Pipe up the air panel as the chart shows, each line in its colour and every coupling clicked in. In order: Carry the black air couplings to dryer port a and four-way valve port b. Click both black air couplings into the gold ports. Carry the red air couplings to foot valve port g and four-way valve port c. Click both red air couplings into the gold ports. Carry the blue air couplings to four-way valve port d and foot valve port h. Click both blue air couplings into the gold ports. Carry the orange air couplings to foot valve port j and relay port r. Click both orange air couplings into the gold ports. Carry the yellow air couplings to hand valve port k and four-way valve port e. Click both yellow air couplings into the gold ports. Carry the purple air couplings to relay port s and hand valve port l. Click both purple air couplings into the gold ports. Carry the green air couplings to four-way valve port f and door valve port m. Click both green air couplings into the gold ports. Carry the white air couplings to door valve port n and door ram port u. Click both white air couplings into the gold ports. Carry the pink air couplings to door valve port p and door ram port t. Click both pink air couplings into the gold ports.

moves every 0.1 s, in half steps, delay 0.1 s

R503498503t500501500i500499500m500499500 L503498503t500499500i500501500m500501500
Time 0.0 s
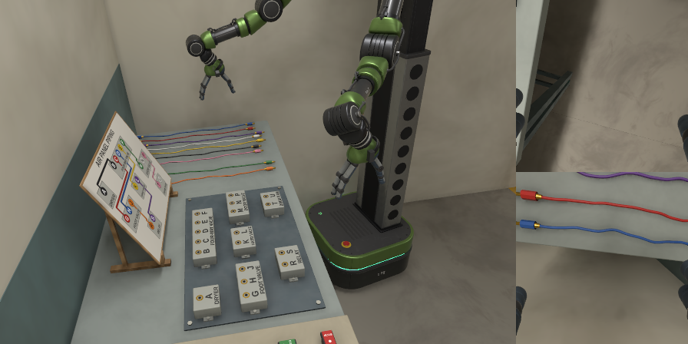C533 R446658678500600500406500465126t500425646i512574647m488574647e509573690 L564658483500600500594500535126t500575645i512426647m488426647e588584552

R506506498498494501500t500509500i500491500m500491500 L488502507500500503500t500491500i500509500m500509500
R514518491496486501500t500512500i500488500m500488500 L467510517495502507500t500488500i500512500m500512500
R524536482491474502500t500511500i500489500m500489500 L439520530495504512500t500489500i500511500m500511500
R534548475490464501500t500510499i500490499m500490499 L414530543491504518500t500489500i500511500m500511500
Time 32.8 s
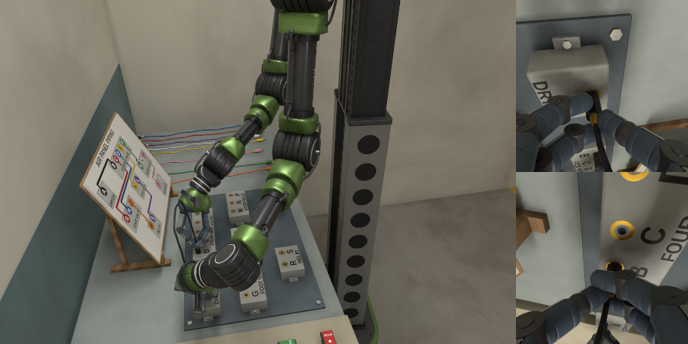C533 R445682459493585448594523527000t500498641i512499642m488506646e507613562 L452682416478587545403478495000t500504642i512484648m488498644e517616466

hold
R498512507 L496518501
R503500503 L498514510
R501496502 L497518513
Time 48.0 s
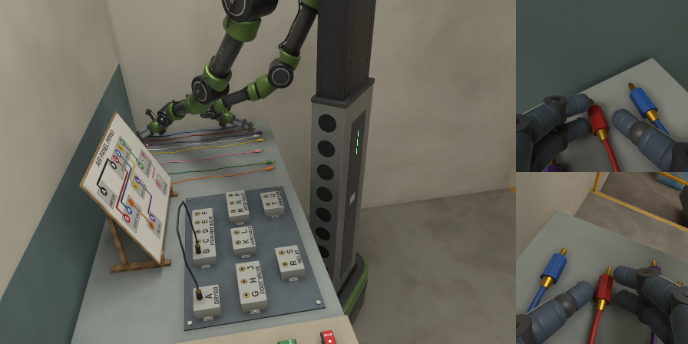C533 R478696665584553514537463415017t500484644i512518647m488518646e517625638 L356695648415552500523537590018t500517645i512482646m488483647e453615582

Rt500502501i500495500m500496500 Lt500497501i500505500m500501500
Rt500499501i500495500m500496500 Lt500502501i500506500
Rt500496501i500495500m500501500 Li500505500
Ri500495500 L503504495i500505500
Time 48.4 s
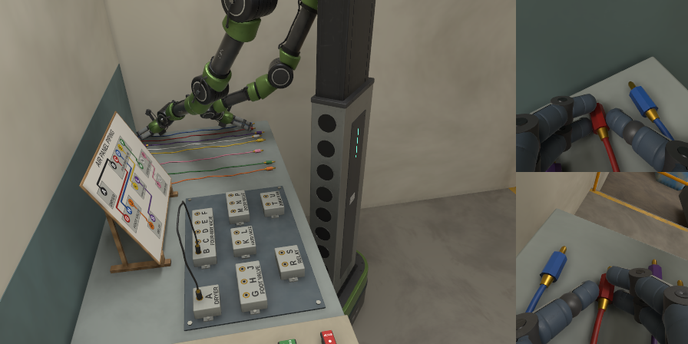C533 R478696665584553514537463415008t500489644i512512647m488515647e517625638 L356696648415552500523537590009t500512645i512487647m488485647e453615581

Ri500495500 Li500505500
Ri500495500 Li500505500
Rt500506498i500494497m500492497 Lt500496499i500503499m500506498
Rt500516493i500488493m500484494 Lt500487494i500510495m500514495
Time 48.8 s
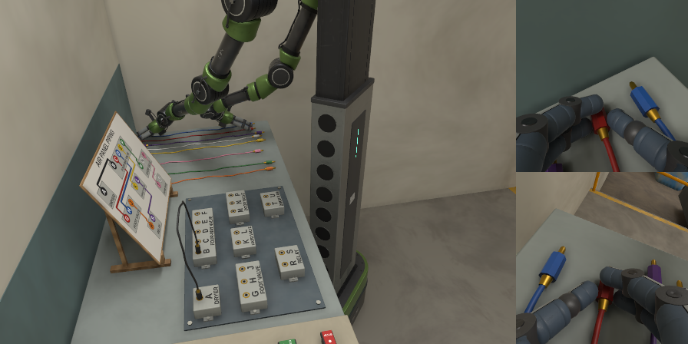C533 R478696665584553514537463415006t500488644i512506647m488516647e517625638 L356696648415552500523537590007t500513645i512493647m488485647e453615581

Rt500523488i500483490m500478491 Lt500478488i500516491m500521491
Rt500520489i500487492 Lt500478487i500516491m500523489
Ri500489494m500477490 Lt500480489m500525488
Rm500476489
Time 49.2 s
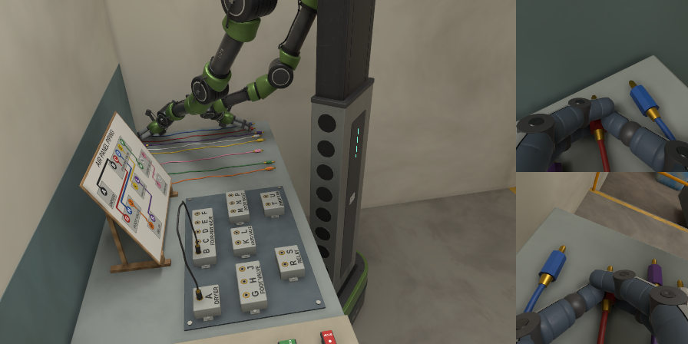C533 R478697665584553513537462415000t500493642i512499642m488516646e517625638 L356696648415552500523537590000t500508642i512502642m488485647e453615581

Rt500517491 Lt500482491
hold
hold
hold
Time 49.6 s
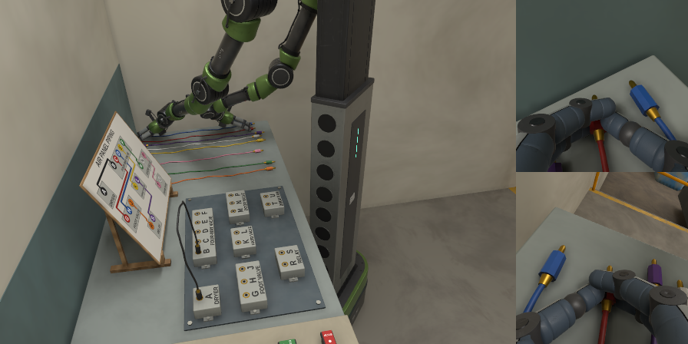C533 R478697665584553513537462415000t500493642i512498642m488516646e517625638 L356696648415552500523538590000t500508642i512502642m488485647e453615582

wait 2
R503492500 L505494496
R502480499 L506482498
R499464498501500502500t500514493i500491496m500477490 L509464495500500497500t500483491m500526487
R495448494501500504500t500508497i500496498m500482493 L511442491502498496500t500488495i500505497m500522490
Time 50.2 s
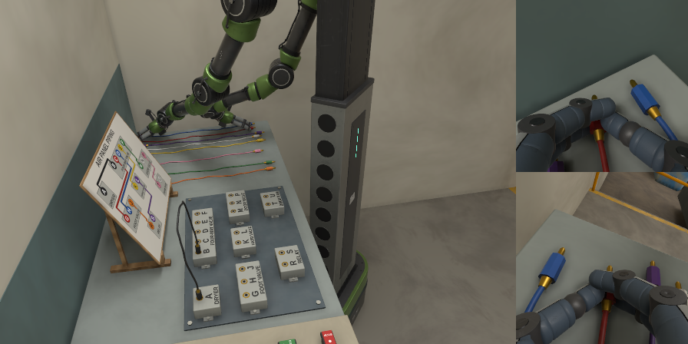C533 R478696665584553513537462415000t500493642i512498642m488516646e518626638 L356696648415553500523538590000t500508642i512502642m488485647e454616581

R494446490497500513500t500503500i500500501m500486495 L516440484504494489500t500493498i500501499m500518492
R494458487494498524500 L515448477509488477500t500496500i500499501m500515494
R494474487491498533500t500505498m500487495 L518464472513482468500t500495499
R493486485491496539500t500507497i500498499m500487495 L520474468515480462500
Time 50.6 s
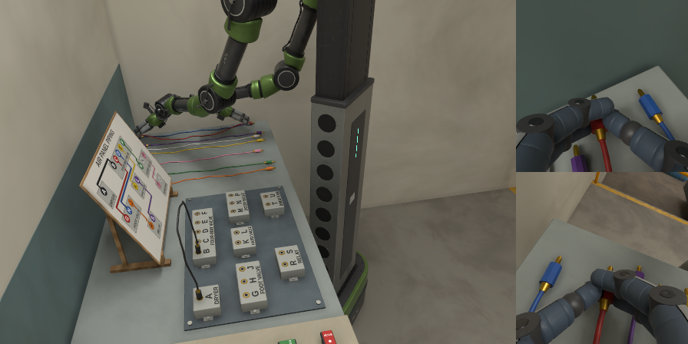C533 R477688664580558513540464416000t500491644i512500644m488515647e523628637 L358688646418558499523534591000t500509644i512501643m488486647e459621575

R493492482491496542500 L525478464518478459500t500492497i500502499m500515494
R495492478491496542500 L529474460518478459500
R495490475491496542500 L534472453519478458500
R495488475489494543500 L539466449519480458500
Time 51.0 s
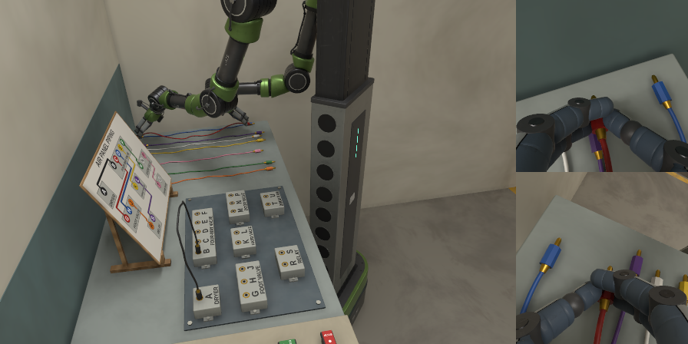C533 R475687661563577511550470419000t500491644i512499644m488515647e534631637 L362684640435576496517520597000t500509644i512501643m488486647e461623571

R495486473488494542500 L545462444521478459500
R494486471488492542500 L549458441521478459500
R494484468489492540500 L553456435520476462500t500490496i500504498m500518492
R493486467489492540500 L555452428522476464500t500487494i500506497m500520491
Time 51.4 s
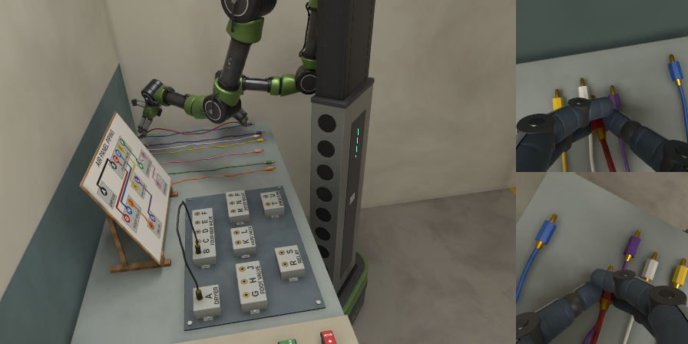C533 R474685657544590507559478422000t500491644i512499644m488515647e545633636 L369678631454589499509505599000t500509644i512501643m488486647e464626565

R490486464488492539500 L561448423522474464500t500485493i500507496m500522490
R489488462487490537500 L566442416523472465500t500483491i500509495m500524488
R487488459487490537500 L572438411524472467500t500481490i500510494m500526487
R484492456487488534500 L578436406523470468500t500480489i500510494m500527486
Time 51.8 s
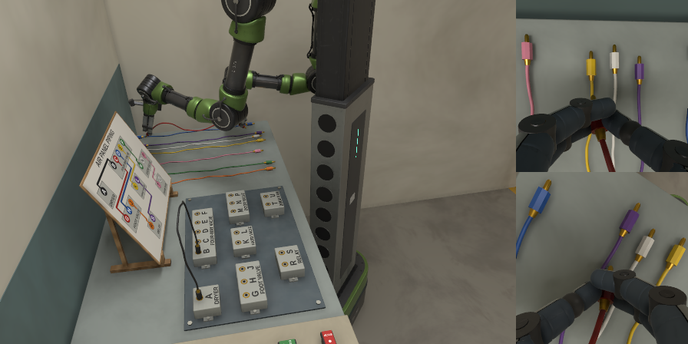C533 R471683651524597503567486427000t500491644i512499644m488515647e555633636 L379670619472596506494492600000t500508644i512502642m488486647e470629557

R480494454487488532500 L584436407522470471500
R476494455489488530500 L589434407521470472500
R473494455487488529500 L595434410521470475500
R469490453488486526500 L598434415518472477500
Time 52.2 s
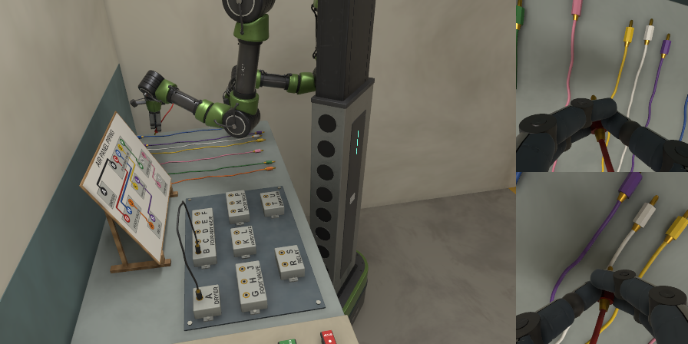C533 R468683645508600498572493431000t500491644i512499644m488515647e562633636 L391662606485598514478483596000t500508643i512503642m488486647e480632549

R468488456490488522500 L596438425515474480500
R471486462491490520500 L586446438511478483500
R477488472494492515500 L565460456507484486500
L539476475
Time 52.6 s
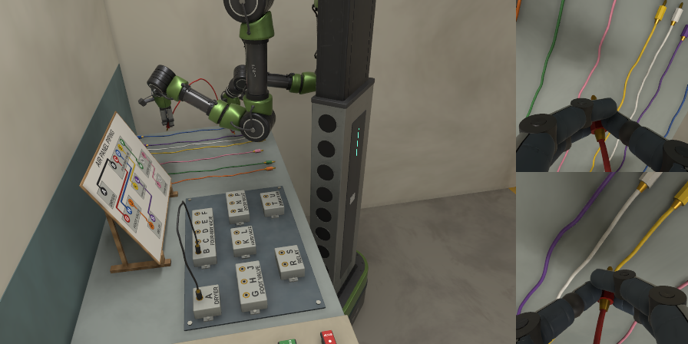C533 R462681637494599492578499437000t500491644i512499644m488515647e565633636 L407651593494597522461477589000t500508643i512503642m488486647e493633544

R494496492
Lt500487494i500506497m500524489
Lt500493497i500501499m500519491
Lt500495499i500499501m500517493
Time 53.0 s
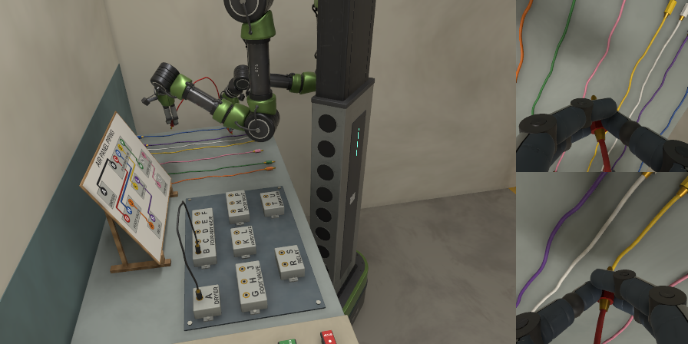C533 R460680635492599491579501438000t500491644i512499644m488515647e565633636 L410649591496597523458478588000t500508643i512503642m488486647e497633543

hold
hold
hold
hold
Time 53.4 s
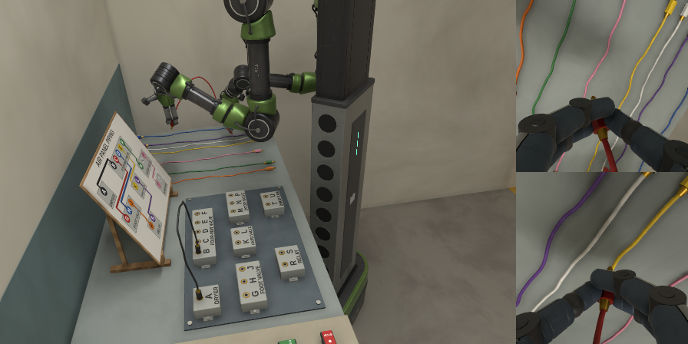C533 R460680635492599491579501438000t500491644i512499644m488515647e565633636 L410649591496597523458478588000t500510645i512501643m488487647e497633543

Lt500492496i500501499m500515493
B500501503
B499503512
B497507525
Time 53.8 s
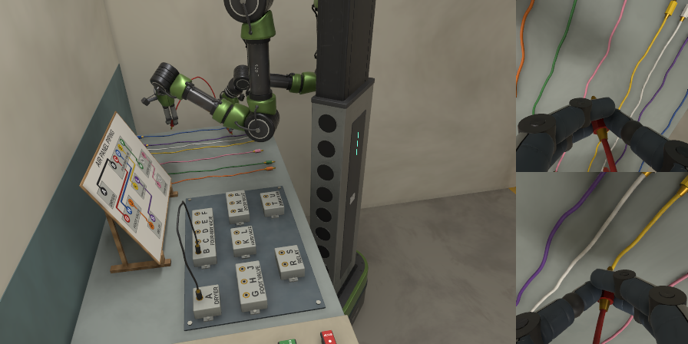C533 R460680635492599491579501439000t500491644i512499644m488515647e565633636 L410649591496597523458478588000t500510644i512502643m488487647e497633543

B495510538
B494513549
B493515559
B491518567
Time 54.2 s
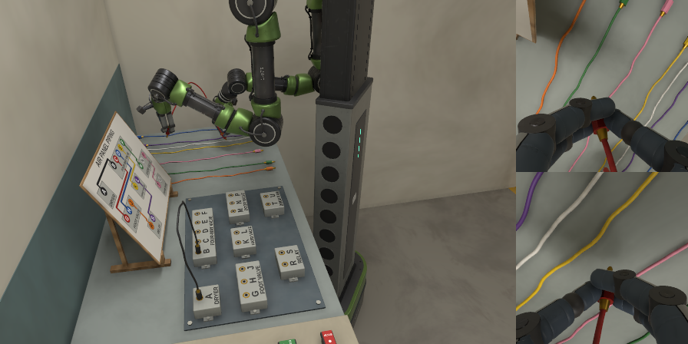C533 R455680623493599490585501447000t500491644i512499644m488515647e558633634 L409649574494597522449478583000t500510644i512502643m488487647e500633535

B490519573
B490520578
B490520580
B490521580
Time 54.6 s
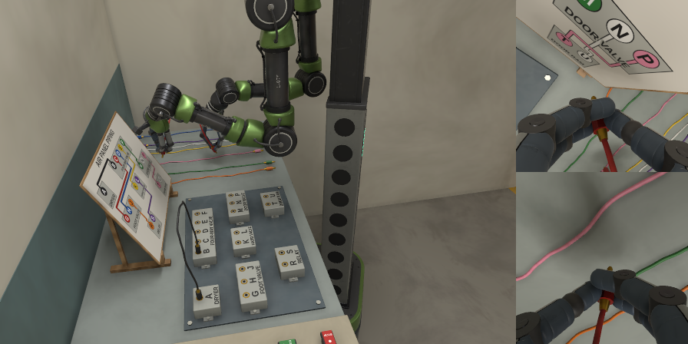C533 R446680595495599489594501465000t500491644i512499644m488515647e545633628 L412649538489597520433478571000t500510644i512502643m488487647e509633518

B490520578
B490519574
B491517567
B493515558
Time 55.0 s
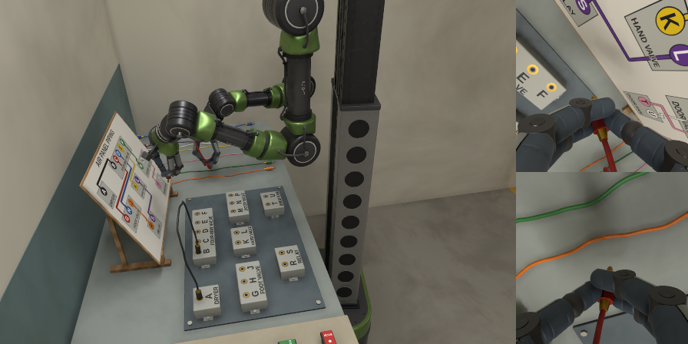C533 R444680564498599488599501487000t500491644i512499644m488515647e533633619 L424649500485597518419478554000t500510644i512502643m488487647e523633504

B494513549
B495510538
B497507526
B499503513
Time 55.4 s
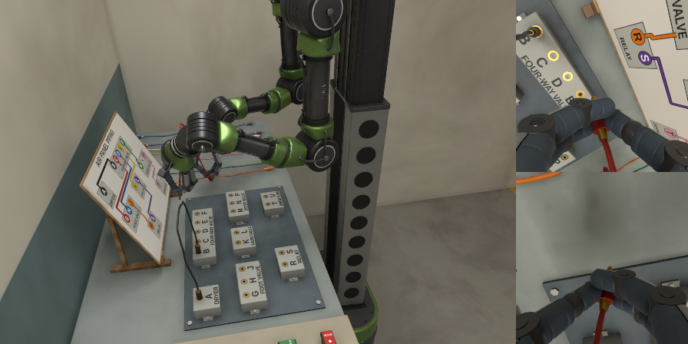C533 R447680543500599488600501503000t500491644i512499644m488515647e527633611 L437649476482597515411477541000t500510644i512502643m488487647e533633496

hold
hold
hold
hold
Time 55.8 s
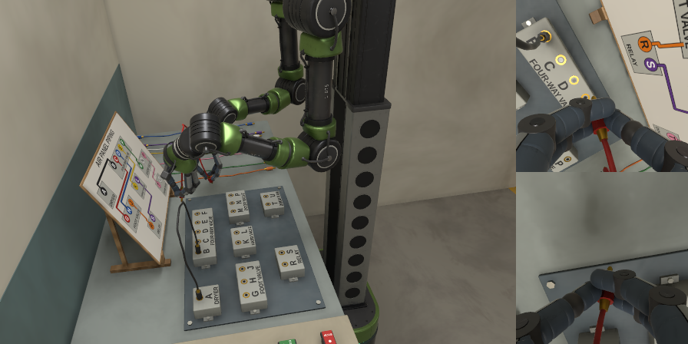C533 R447680541500599488600501504000t500491644i512499644m488515647e526633610 L438649475482597515411478539000t500510644i512502643m488487647e535633495

hold
hold
hold
hold
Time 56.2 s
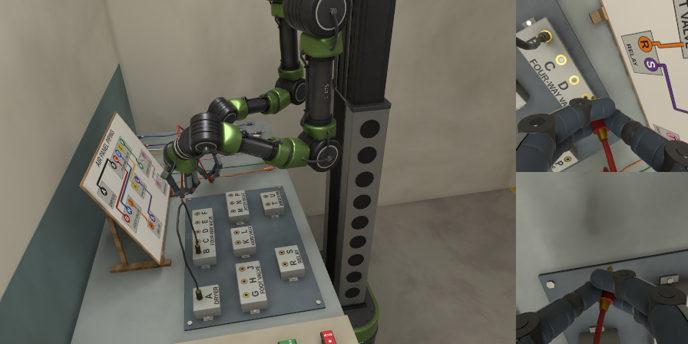C533 R447680541500599488600501505000t500491644i512499644m488515647e526633610 L438649475482597515411478539000t500510644i512502643m488487647e535633495

hold
hold
R502492480494496502500 L526494499504492499500
R501484457488492505500 L551490496510484499500
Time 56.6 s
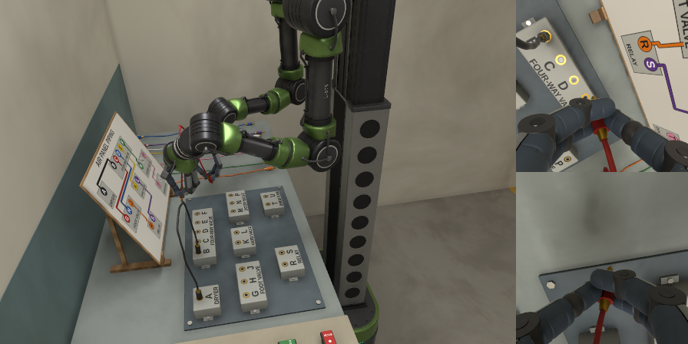C533 R447680541500599488600501505000t500491644i512499644m488515647e526633610 L438649475482597515411478539000t500510644i512502643m488487647e535633495

R499474428482488507500 L581492482517474499500
R500470406479484510500 L600498466522466498500
R500470393476482509500 L603508448524462498500
R497474388476480509500 L600518432524458498500t500491497i500501499m500516493
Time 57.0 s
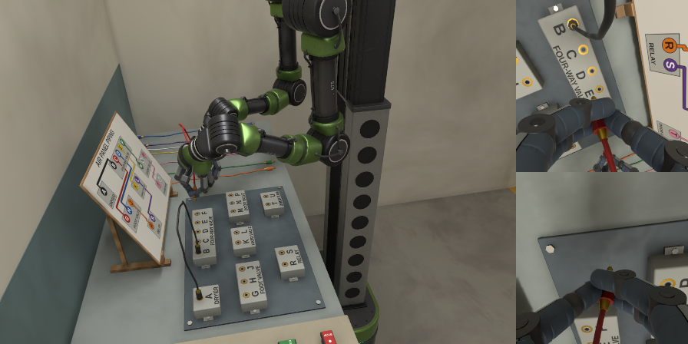C533 R447677530497598479599505511000t500491644i512499644m488515647e524633608 L450648472480596521406475524000t500510644i512502643m488487647e542632500

R496480386476482509500 L590530420523458499500t500488495i500503498m500518492
R497484388478482508500 L582538411521456500500t500486493i500505497m500520490
R497490390480482507500t500508497i500497498m500485494 L575546406521456503500t500483492i500507496m500522489
R498492395481482505500t500507498i500498499m500486495 L570550403519456505500t500481491i500508496m500524488
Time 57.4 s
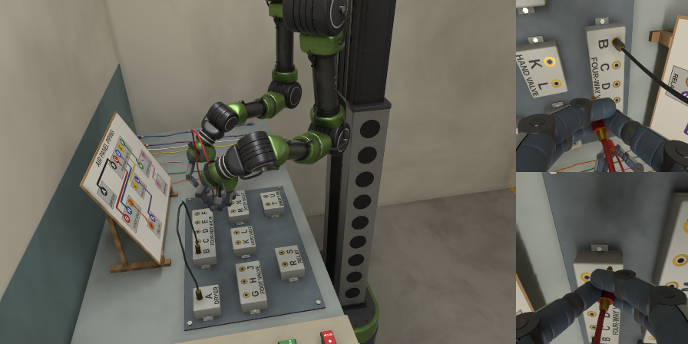C533 R446673511495594467597512520000t500491644i512499644m488515647e518633603 L464652459474592528404474498000t500510644i512502642m488487647e545631509

R499496396483484504500t500508497i500497498m500485494 L566554401518456506500t500480489i500510494m500526486
R499500399484484506500 L562556399515456506500i500509495
R499502402484486506500t500507497i500498499m500486495 L556558399514454504500t500480490m500527486
R499506405485486504500t500508496i500497499m500485494 L553558398514454504500
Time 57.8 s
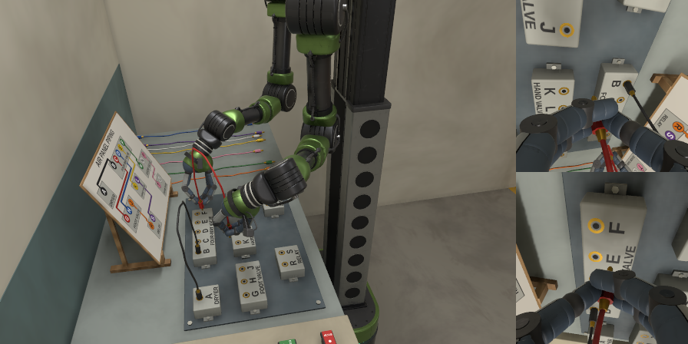C533 R446673494496591458595517528000t500491644i512499643m488515647e513633595 L474661443464588530408472472000t500509643i512504642m488486647e539631512

R500508409485486504500t500511495i500495498m500483493 L547560398513454503500
R501510413487486503500t500510496i500496498m500484493 L543558399511454501500
R500510425487488503500t500510496i500495498m500483493 L535552411510458499500
R500508438488490502500t500508497i500498499m500485494 L527542426509466498500
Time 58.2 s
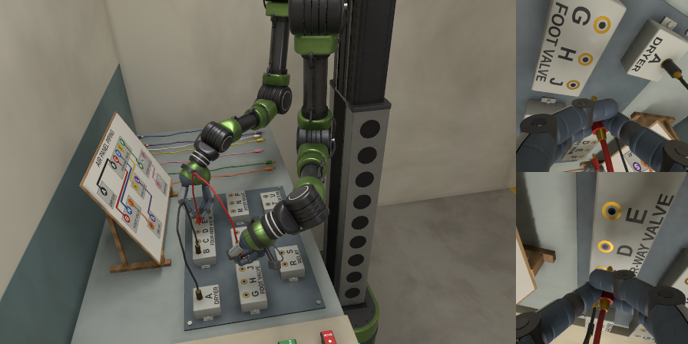C533 R445675479498587451592521533000t500491644i512499643m488515647e509631587 L481670427455585527419474448000t500509644i512504641m488487647e534632507

R501506457491492502500t500507497m500486494 L518530446506474498500
R501504473i500499499 L510520465503482497500
Rt500507497 L506510482t500486494i500504498m500523489
R502500496 Lt500492497i500500501m500519492
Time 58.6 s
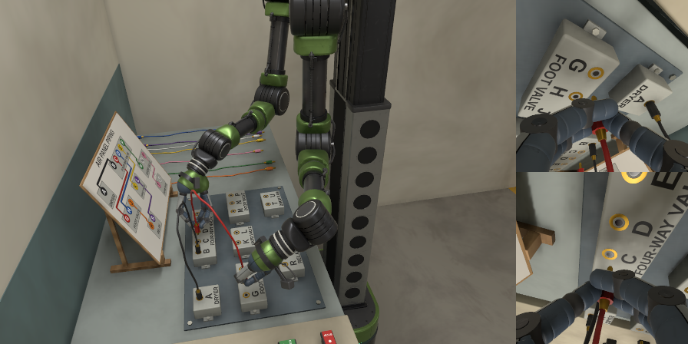C533 R445676472499585448590523536000t500491644i512499644m488515647e506630582 L483676418452585524427477436000t500509644i512504642m488487647e533633502

Lt500494498i500498501m500516493
hold
hold
hold
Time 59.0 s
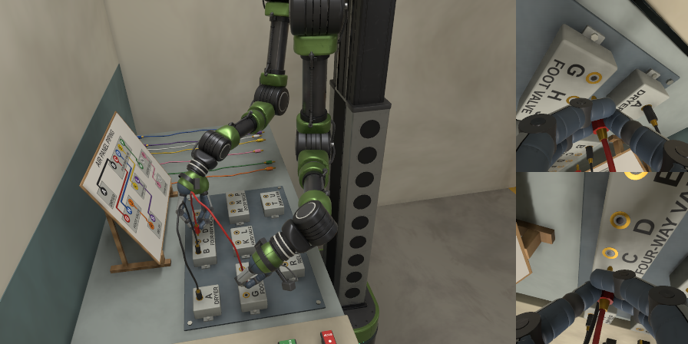C533 R445676471499585447590523536000t500491644i512499644m488515647e506630581 L483676417452585523428477435000t500510645i512502643m488487647e533633502

hold
hold
R501496504 L501498504
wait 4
R500504500497504497500 L502504496498504504500
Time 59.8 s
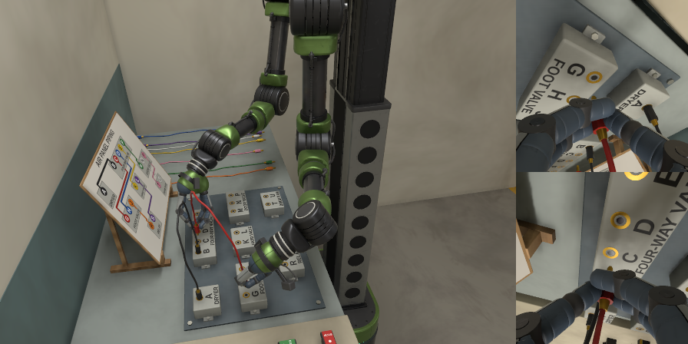C533 R445676472499585447590523536000t500491644i512499644m488515647e506630581 L483676417452585523428477435000t500510645i512502643m488487647e533633502

R497510500495508494500 L504508492495508507500
R496512498 L504510492
R497512500 L503512495497506503500
R500514500 L503514500
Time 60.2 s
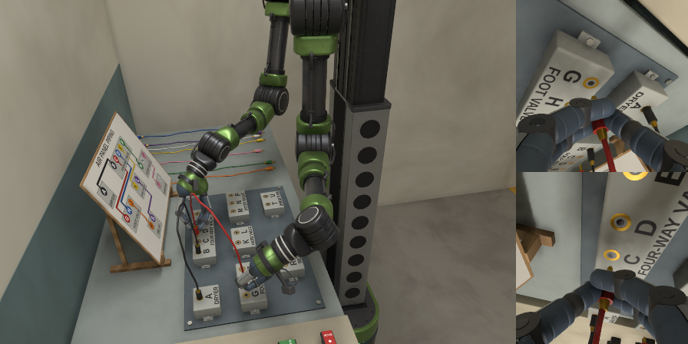C533 R444677471500584446592522533000t500491644i512499644m488515647e506630581 L484677416451584523426474438000t500510645i512502643m488487647e532633500

R503516503 L501516502
R503516503 L501516502
R503514503 L501514502
R501514502 L501512502
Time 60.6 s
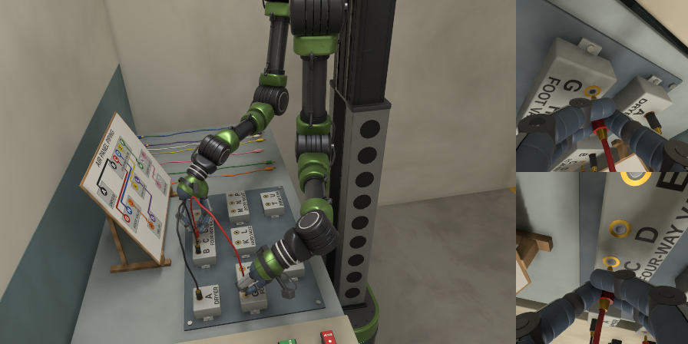C533 R444680471500584445592521533000t500491644i512499644m488515647e505630581 L484680416451584523425474439000t500510645i512502643m488487647e532633500

R501514502 L501512502
R501512502 L500512503
R501510502 L500510503
R501510504 L504508502
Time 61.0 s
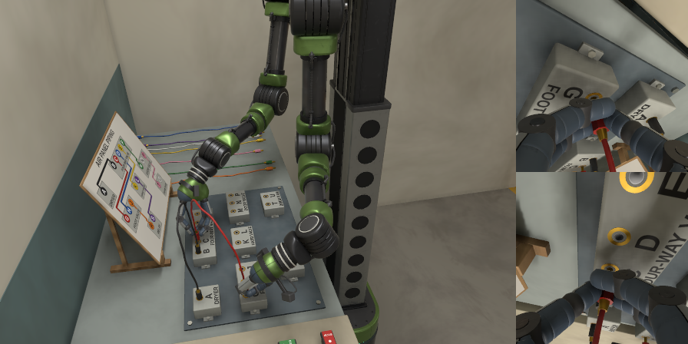C533 R444682471500584445592522533000t500491644i512499644m488514647e505630581 L483682416451584523426474439000t500510645i512502643m488487647e532633499

R502510506t500510496i500496498m500484494 L506508501t500491496i500501499
R504510505t500512495i500494497m500482493 L504510499t500488495i500503498m500518492
R506510501t500515493i500492496m500481492 L499510498t500486493i500505497m500520490
R503510497t500517491i500491495m500479490 L495510504t500483492i500507497m500522490
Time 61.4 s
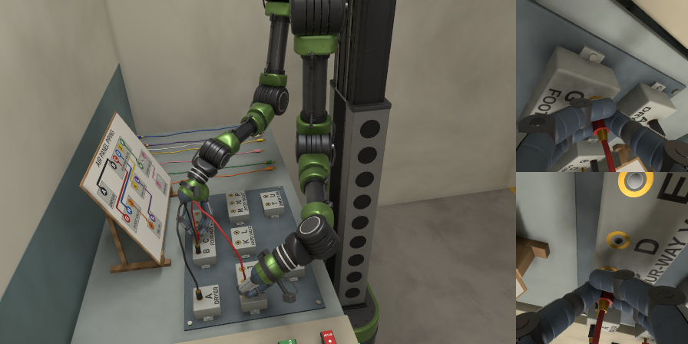C533 R444683471500584445592522533000t500491644i512498643m488514646e505629581 L484683415451584523426473439000t500510644i512502642m488487647e532633499

R500510497t500519489i500490494m500477489 L495508507t500481490i500508496m500524488
R497508497t500520489i500489493m500476488 L499508508t500479489i500509495m500526487
R497508503 L501506507
Rt500519490i500490494m500475488 L504506505
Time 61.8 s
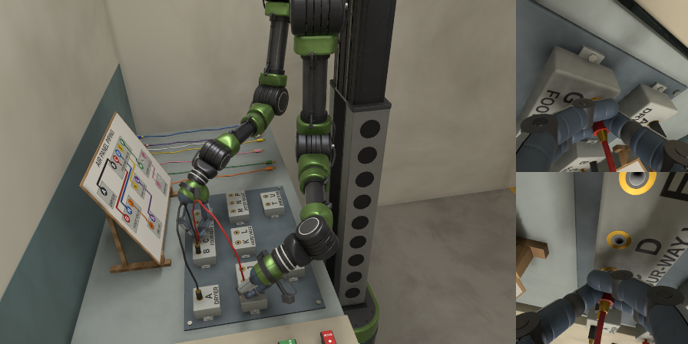C533 R444683471500584445592522533000t500492643i512497642m488514646e505629580 L483684416451584523426474439000t500509644i512504642m488487646e532633499

R502508506 L501506502
hold
hold
hold
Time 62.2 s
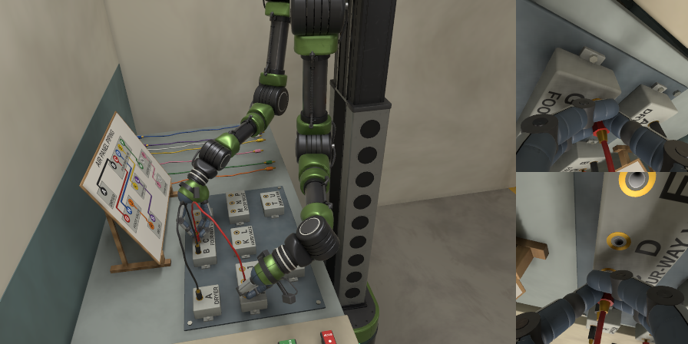C533 R444683471500583445592522533000t500492643i512497642m488514646e505629580 L484684416451584523426473439000t500509644i512505641m488487646e532633499

hold
hold
hold
R501504504t500514493i500493496m500481492 L500502503t500484492i500506496m500520491
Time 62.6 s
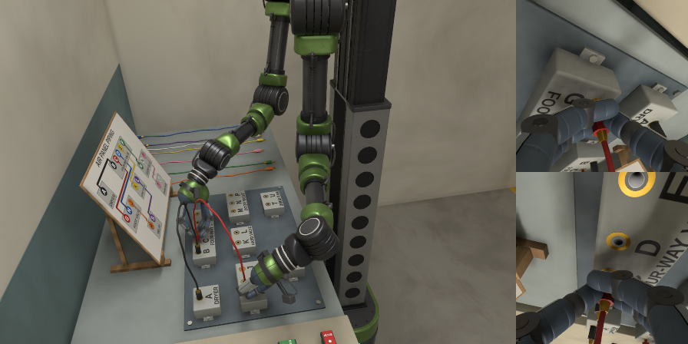C533 R444683471500583445592522532000t500492643i512497642m488514646e505629580 L484684416451584523426473439000t500509644i512505641m488487646e532633499

R501500504t500505498i500497499m500493498 L500498503t500495498i500502499m500507498
R500498503503498500500t500499500i500501500m500501500 L500496503t500501500i500499500m500499500
R501494502504496502500t500498500i500502500m500502500 L500494503499498496500t500502500i500498500m500498500
R503484497507494505500t500497500i500503500m500503500 L498482507499494493500t500503500i500497500m500497500
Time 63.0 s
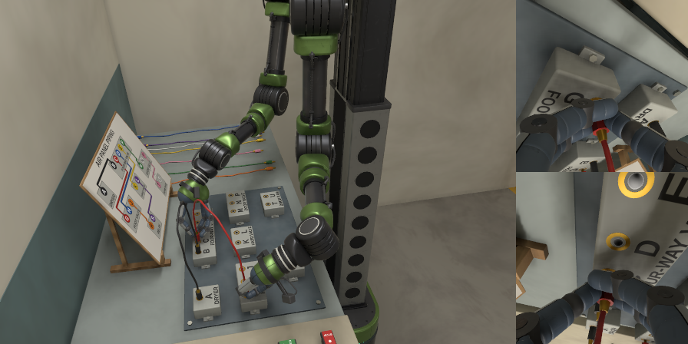C533 R444683471500584446592521533000t500491643i512498643m488516647e505630581 L484684416451584523426474439000t500511644i512504642m488485647e532633499

R506474495508492506500t500496500i500504500m500503500 L498472510499492490500t500504500i500496501m500497500
R507474496508492506500t500495501i500514502m500504499 L499472508t500504500i500486503m500496499
Rt500495501i500515503m500501499 L501482507t500504501i500484504m500498500
Rt500496502i500513503m500498500 Lt500503501i500486504m500501500
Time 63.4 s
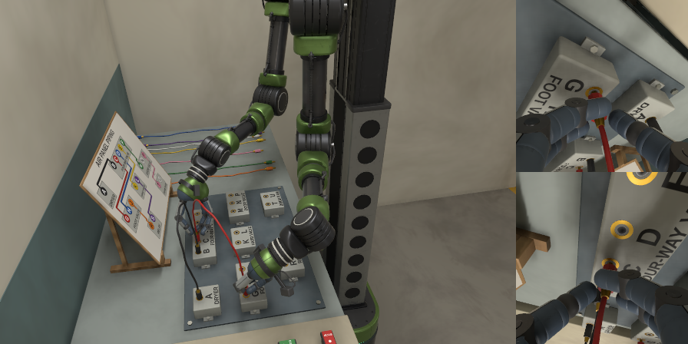C533 R445681470500586449590523537007t500487644i512502643m488519647e505629580 L483681416454586522426477436007t500514644i512499643m488482647e533633501

R503498500500500500500i500508502 Li500491502
R501498502t500498501 L501498502
Li500497501
Rt500505500i500497501m500495500 Lt500496501i500503501m500505500
R498498504t500505500m500495500 L502498499m500505500
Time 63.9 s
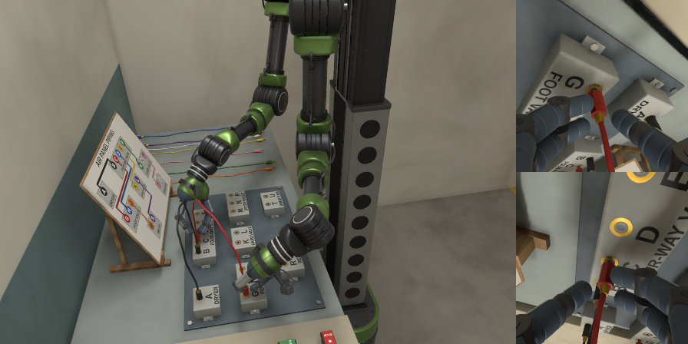C533 R445680470500586450590523538017t500483645i512516646m488517647e505629579 L483680417455586521427477436016t500517645i512484646m488483647e533633502

Rt500505500i500496500m500494500 Lt500495500i500505500m500505500
Rt500505500i500495500m500494500 Lt500494500i500506500m500506500
R500500503t500505500i500495500m500494500 Lt500494500i500506500m500505500
Rt500505500i500495500m500494500 Lt500494500i500506500m500506500
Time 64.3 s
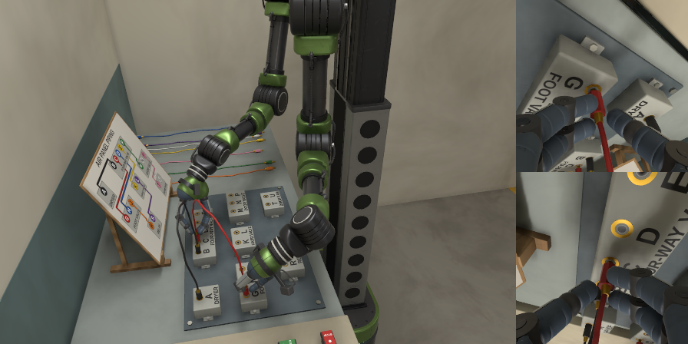C533 R445680470500586450590523538007t500488645i512512647m488512647e505629579 L483680416454586521427477436006t500512646i512489647m488488647e533633501

R500500503t500505500i500495500m500497500 L500500500t500497499i500503499m500501499
R496504501t500500499i500494500m500499499 L499504498t500486493i500511495m500511495
R494510499i500494500 L496510495t500475485i500520490m500521490
R492516499t500500499i500493499 L495514494t500468478i500526486m500529485
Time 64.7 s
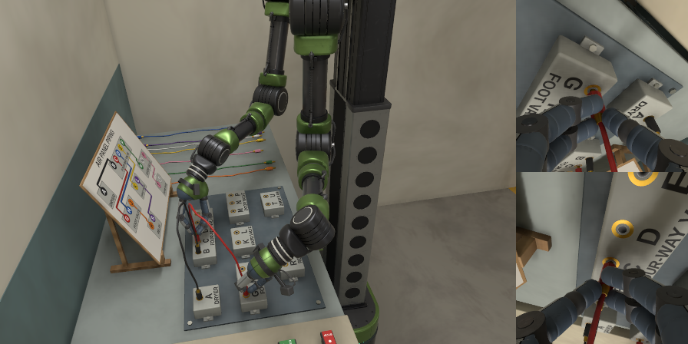C533 R444680471500586449590523538001t500491646i512508647m488509648e505629579 L483680416454586521427477436000t500509646i512492647m488490647e533633501

R493520498t500507498i500495498m500494498 L495520494t500471480i500520488
R493524498t500519491i500488493m500485494 L496522493i500518489
R494526499t500529483i500481488m500476488 L499526493t500475483m500526486
R496530501t500531479i500480486m500472485 L501528494
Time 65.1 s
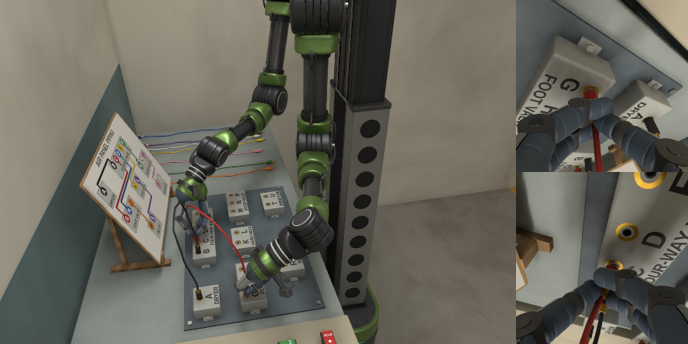C533 R443681470500586448590523538000t500491645i512501645m488510647e504629578 L482681416454586522427477436000t500501642i512501643m488495646e533633500

R495532504i500482488 L503528497t500478486m500517490
R497534505t500526482i500484489m500474486 L503532500i500516491m500513493
R497532505t500523485i500485491m500477488 L501532502
L500532503
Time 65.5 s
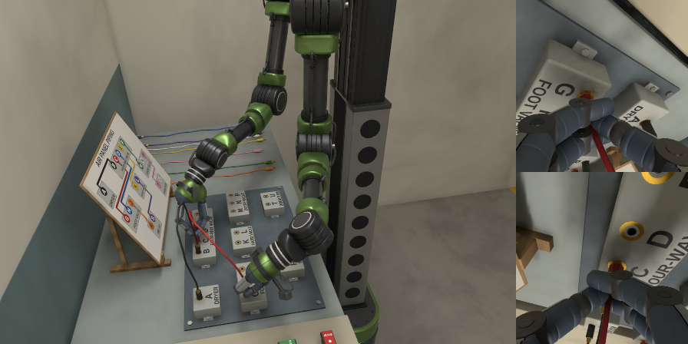C533 R443682469500585447590523538000t500498641i512496642m488505644e503628578 L482681415453586521427476436000t500499641i512502643m488505641e532633499

R497528505
R496526508 L501530502
R497526513 L506530501
R502526514 L507530502
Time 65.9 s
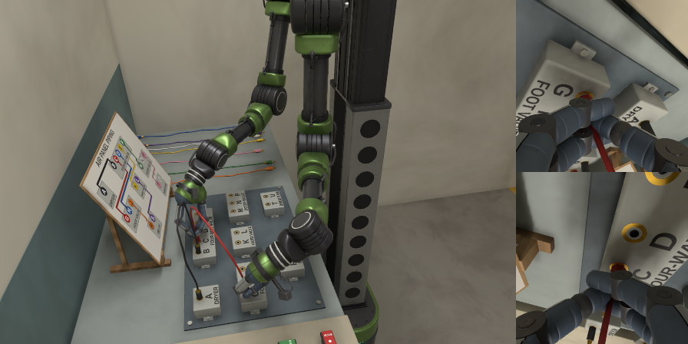C533 R443682469499585448590524537000t500499640i512496642m488502644e503628577 L482682414453586521427476436000t500500641i512502643m488505641e532633499

L509530505
R505526512 L506530508
R503524510
R501524510 L504528505
